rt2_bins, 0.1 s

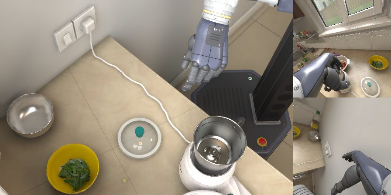R 482 52 424, 0 0 -100, 100 0 0, 96, tips 15 -12 123, 21 106 124, 4 106 125, -13 107 122, -28 104 102. L 431 434 356, 28 9 -96, -5 -99 -10, 30, tips 15 -15 124, 16 -76 125, 6 -43 73, -10 -40 66, -21 -39 59. Camera 547 884 1072, -3 -48 -87, -100 3 2

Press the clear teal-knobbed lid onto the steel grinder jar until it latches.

0 128 128 128 128 128 128 0 128 128 128 128 128 128 128 128 128 128 128 128 128 128 128 133 125 117 128 119 138 164 128 128 128 128 128 128 128 128 128 128 128 128 129 128 128
